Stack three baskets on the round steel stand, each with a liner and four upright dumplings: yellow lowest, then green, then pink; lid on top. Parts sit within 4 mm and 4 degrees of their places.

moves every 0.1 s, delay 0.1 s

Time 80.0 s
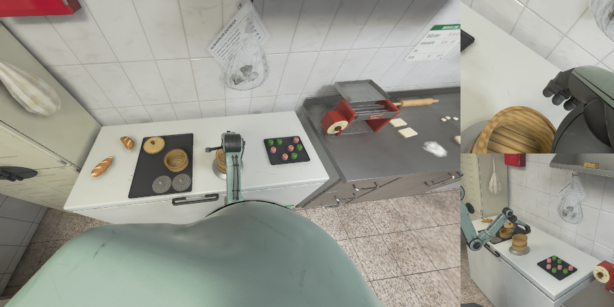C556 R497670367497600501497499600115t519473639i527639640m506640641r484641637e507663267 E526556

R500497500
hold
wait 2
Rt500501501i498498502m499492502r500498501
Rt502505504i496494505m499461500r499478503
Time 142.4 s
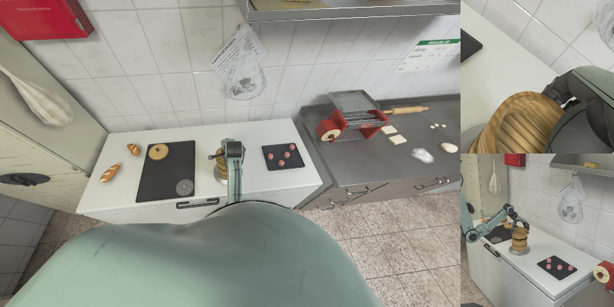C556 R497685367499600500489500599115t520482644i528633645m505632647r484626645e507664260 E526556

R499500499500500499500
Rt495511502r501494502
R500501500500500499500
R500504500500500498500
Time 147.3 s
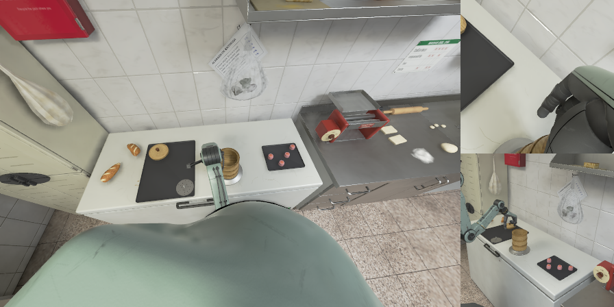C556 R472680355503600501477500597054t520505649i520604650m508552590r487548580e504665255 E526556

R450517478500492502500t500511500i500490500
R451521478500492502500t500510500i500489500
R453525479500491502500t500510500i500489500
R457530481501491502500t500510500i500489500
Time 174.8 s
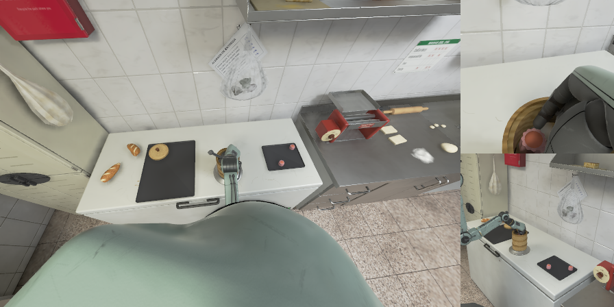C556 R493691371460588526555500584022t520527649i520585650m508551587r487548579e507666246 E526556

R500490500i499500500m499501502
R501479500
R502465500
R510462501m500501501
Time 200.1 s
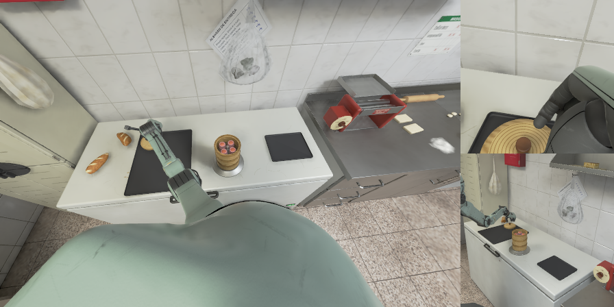C556 R379679403451587505506497600022t520528648i519586650m508553589r487548580e461632301 E526556

hold
hold
R501500501
R501500501
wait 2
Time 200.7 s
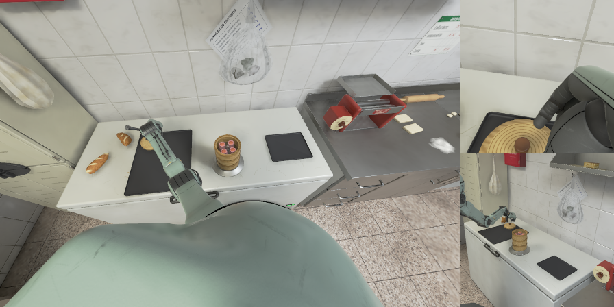C556 R379679404451587505506497600022t520528648i519586650m508553589r487548580e462632301 E526556

R493509504t500499501i500498500
R488517508t500503500i501494499m500500498r500500498
R490521506t500500501i500498500m499500500r500500501
R495521502t500501500r500500501
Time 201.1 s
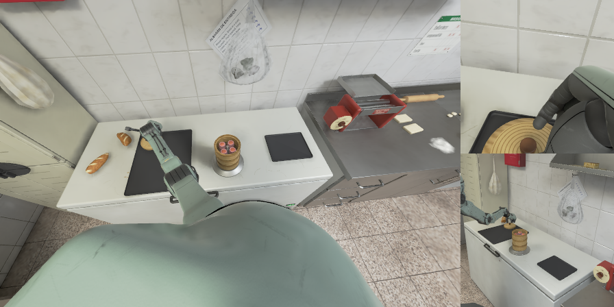C556 R376684406450587505505497600020t520528649i520582650m508553588r487548579e459628304 E526556

R499513500r500500501
R501502500500500501500m500500501
hold
hold
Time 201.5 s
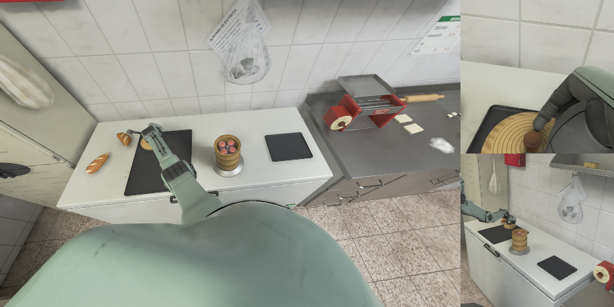C556 R375689406450586505505497600020t520529649i520584650m508552589r487548580e457624306 E526556

Rt500502500i500497500
Rt500505500i501494500
R500500499i501494500
Rt500505500i501494500
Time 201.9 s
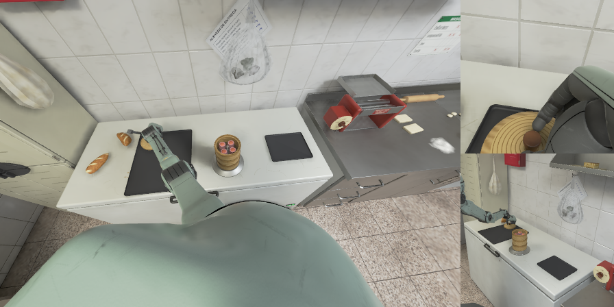C556 R375689406450586505505497600015t520532649i520580650m508552590r487548580e458625306 E526556

R500500500t500504500i501494500
Rt499504500i500494500
Rt500499500i500498500
Rt500504499i500496499m500500499r500500499
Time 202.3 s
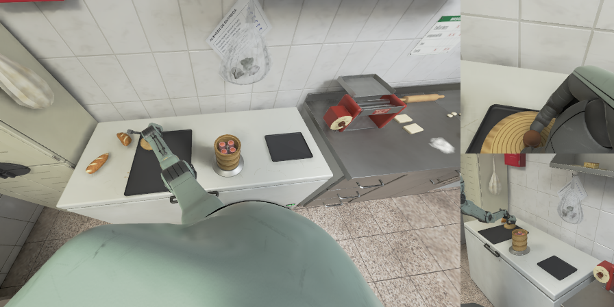C556 R375689406450586505505497600010t519535649i521575651m508553590r487548580e458625306 E526556

Rt501508498i501492497m500499496r500500496
Rt501510497i501492497
R500499500t501511497i501491497m500500496r500500496
R500493500t501510498m500500496r500500497
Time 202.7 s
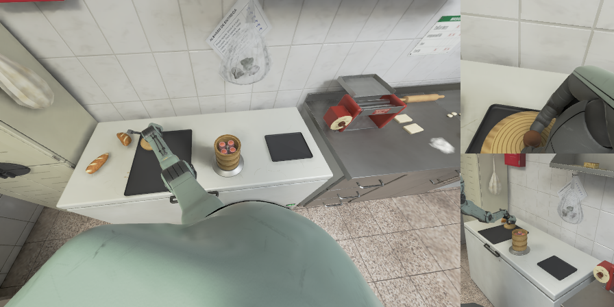C556 R375689406450586505505498600008t520536648i521574650m508552586r487548576e458625306 E526556

R501486500m500500496r500500497
R508481498t501509498m500500496r500500497
R515478495m500500496r500501497
R520479493
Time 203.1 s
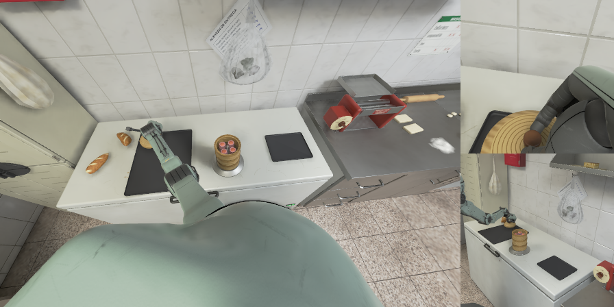C556 R378683405450586505506497600008t519536649i521574650m508552581r487548572e460628304 E526556

R525480492m500500496r500501497
R531483491
R535483490500499500500
R540481488500498500500m500502498r500501498
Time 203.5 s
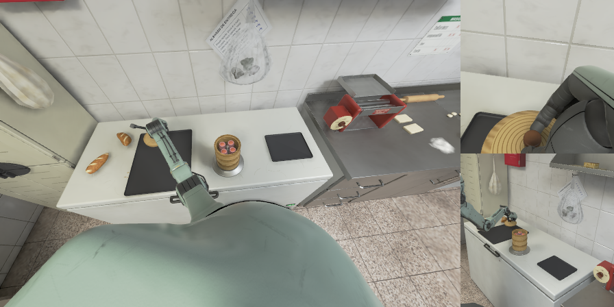C556 R390674402450586505506497600008t519536649i521574650m508552577r487550569e468638298 E526556

R546480486
R551478484499498500500
R553477484r500501500
R554477484
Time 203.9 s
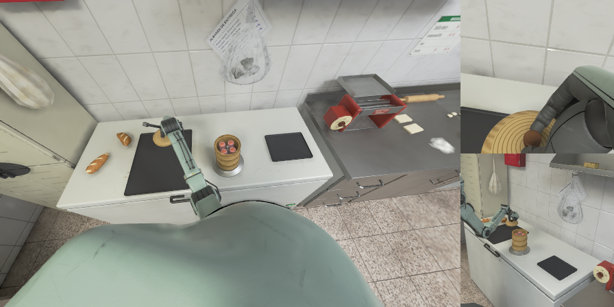C556 R410665395450586505504497600009t519536649i521574650m508554576r487551567e479648292 E526556

R555477484499498499500
R555476484
R555476484499498500500
R554476484
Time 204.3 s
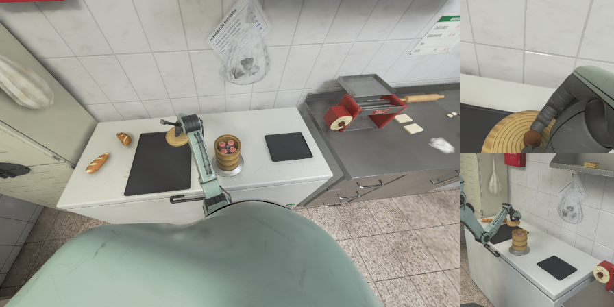C556 R434654387450586504502497600009t519536649i521574650m508554576r487551568e490653287 E526556

R555477484
R555477484499498499500
R555476484
R555476485499498500500
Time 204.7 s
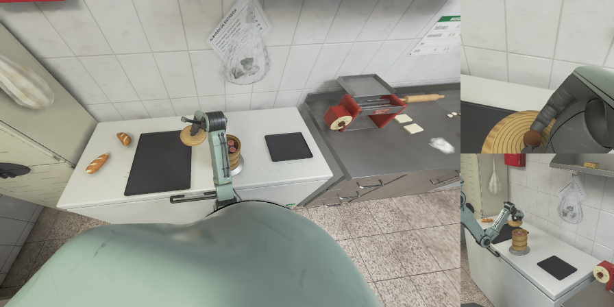C556 R461642379450586503500497600009t519536649i521574650m508554576r487551568e502656286 E526556

R555477484
R556479484
R557483484499498500500
R553495485
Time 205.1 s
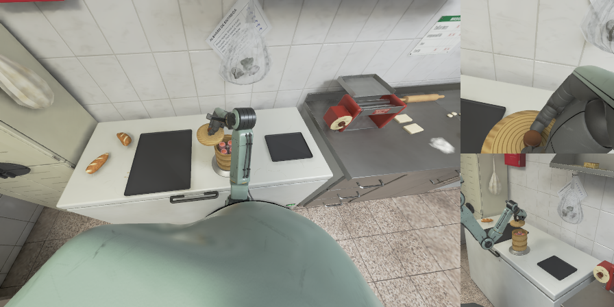C556 R483634372450586502499497600009t519536649i521574650m508554576r487551568e510655287 E526556

R545508487
R530517492
R515522496
R505517499
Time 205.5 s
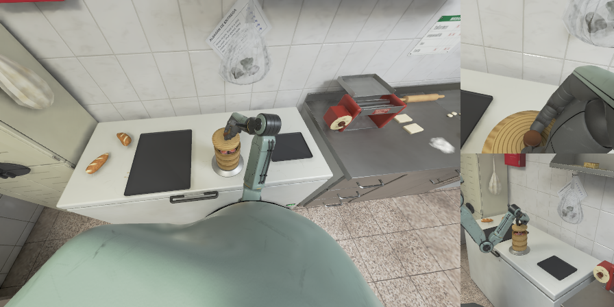C556 R499638367449586501498498600009t519536649i521574650m508554576r487551568e518656283 E526556

R501507500500500499500
hold
hold
hold
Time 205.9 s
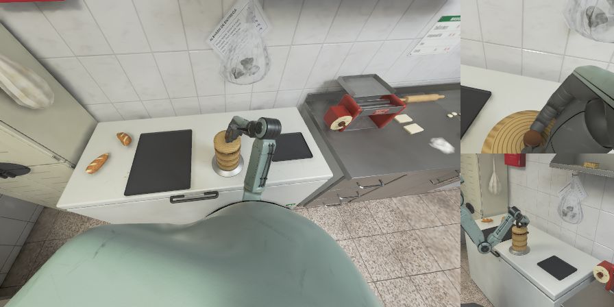C556 R500642367450587501497498600009t519536649i521574650m508554576r487551568e518658280 E526556

hold
R499499500
hold
hold
R502505500498500500500
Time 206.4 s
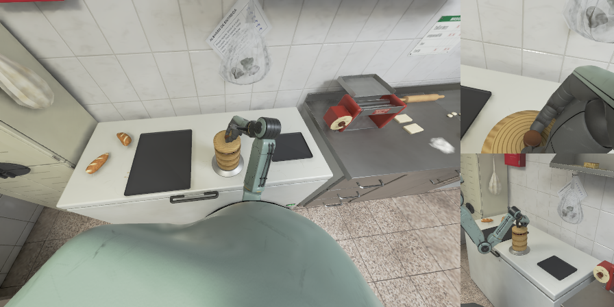C556 R500642367450587501497498600009t519536649i521574650m508554576r487551568e518658280 E526556

R502510500496499500500
R501511501
R501509501499500500500
hold
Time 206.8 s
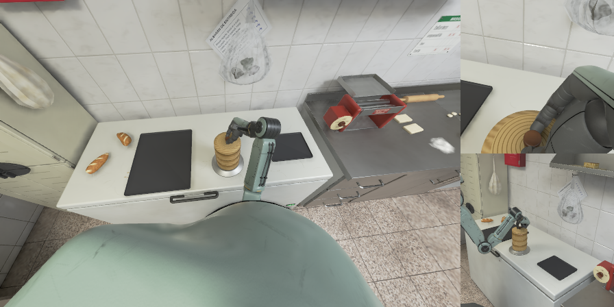C556 R500645367450587497496501600009t519536649i521574650m508554576r487551568e518658280 E526556

R500501499
hold
hold
Rt501507498i501493498
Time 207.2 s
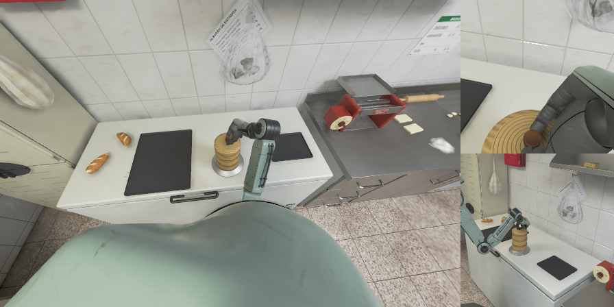C556 R500646367450587497497502600009t519536649i521574650m508554576r487551568e518658279 E526556

Rt500502500i500498500
Rt500499500i500501500
hold
Rt500499500i500501500
Rt500499500i500501500
Rt500497500i499503500
Rt500494500i499507500m500498503r500499503
Rt500491500i499510500m500499505r500498507
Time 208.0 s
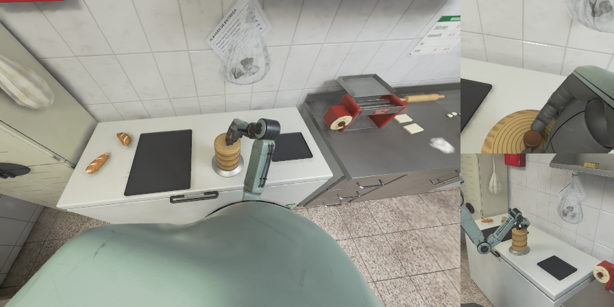C556 R500646367450587497497502600014t519532649i521577650m508554576r487551568e518658279 E526556

Rt500490500i499511500m500499509r500497508
Rt500494500m500501506r500498507
Rm500500503r500499505
Rm500500503
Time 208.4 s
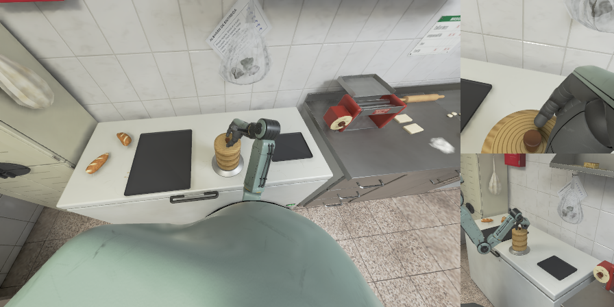C556 R500646367450587497497502600029t519523649i519589650m508553584r487548577e518658279 E526556

Rm500500503
Rr500500501
Rm500500503
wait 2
R500498500m500500501
